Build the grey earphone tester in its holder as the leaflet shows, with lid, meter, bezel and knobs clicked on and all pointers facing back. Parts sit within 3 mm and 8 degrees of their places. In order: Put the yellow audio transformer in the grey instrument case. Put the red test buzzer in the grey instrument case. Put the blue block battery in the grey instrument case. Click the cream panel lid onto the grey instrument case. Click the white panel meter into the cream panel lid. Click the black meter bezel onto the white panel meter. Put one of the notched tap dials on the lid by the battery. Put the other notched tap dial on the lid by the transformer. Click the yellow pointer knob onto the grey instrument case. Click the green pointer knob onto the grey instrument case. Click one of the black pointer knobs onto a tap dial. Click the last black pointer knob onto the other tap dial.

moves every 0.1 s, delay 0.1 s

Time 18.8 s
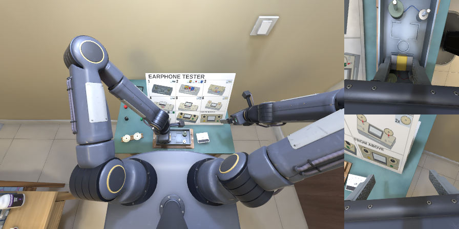C563 R576666332482591538591500542110e596542278 L496690312514599500500500400041e441572331 E500563

hold
hold
hold
hold
hold
L500487499
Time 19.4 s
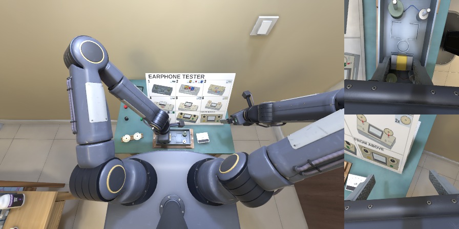C563 R576666332482591538591500542110e596542278 L496691312514599500500500400046e441573331 E500563

L500474499e492478487
L500467499e488473483
L498468499e486475482
L496471501500499500500e484478481
L492475504500497500500e481482481
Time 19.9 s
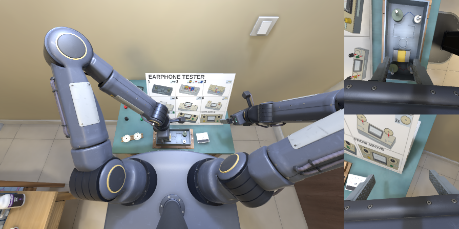C563 R576667332482591538591500542110e596542279 L495678312514599500500500400046e437563325 E500563

L479486513502492499500e474487482
L466498522503486498500
L457505528504483497500
L456505530504482496500
L455505530504482496500
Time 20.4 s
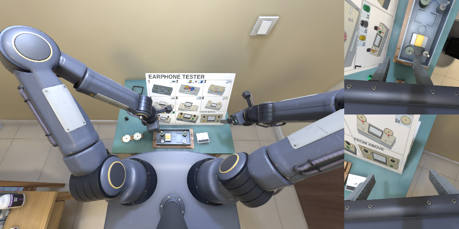C563 R576666332482591538591500542110e596542279 L481674322516598507520504402046e423556315 E500563

L454505531504481496500
L455505530504482495500
L455505531504482495500
L454505531503482495500
L454504531503482494500
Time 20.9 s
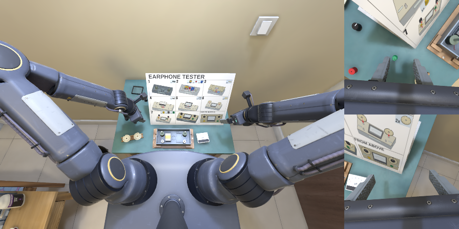C563 R576666332482591538591500542110e596542279 L458677338520596519551507414046e409556305 E500563

L454504530503483494500
L456504529503483494500
L457505529503483493500
L462504526503485493500
L470503520502489495500
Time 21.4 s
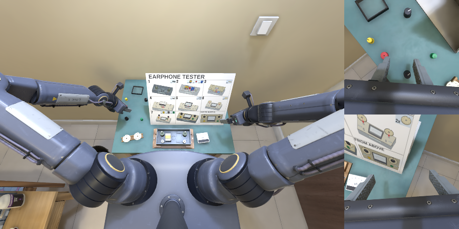C563 R576666332482591538591500542110e596542278 L436679354524592530575502434046e394563297 E500563

L479501514502492497500
L489500507501496498500
hold
hold
hold
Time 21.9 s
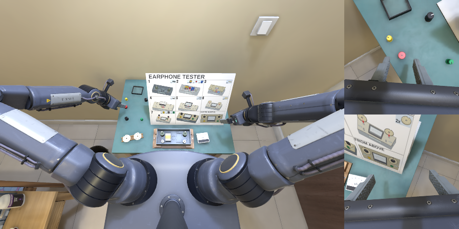C563 R576666332482591538591500542110e596542279 L428680359525591534581500442046e387569293 E500563

hold
hold
L501499499
hold
hold
L501500499
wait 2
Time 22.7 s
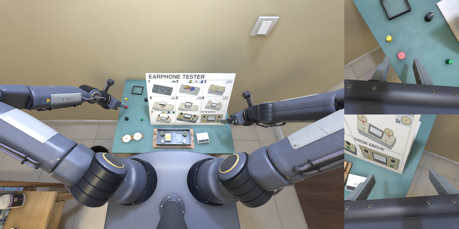C563 R576666332482591538591500542110e596542279 L428680359525591534581500442046e387569293 E500563

L503510502500500500495
L505520505500500500494
L505523507
L504520505
L503516504
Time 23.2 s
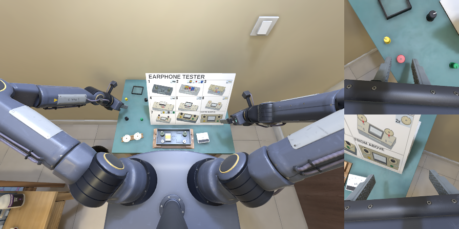C563 R576666332482591538591500542110e596542278 L430687361525591534581500441040e388573299 E500563

L503513503
L502508502
hold
hold
L500498499500500500460
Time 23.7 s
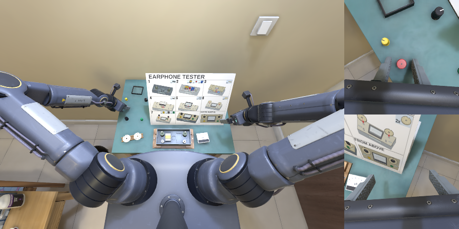C563 R576666332482591538591500542110e596542278 L431693362525591534581500442040e390576304 E500563

L500499499
hold
hold
L501499499
hold
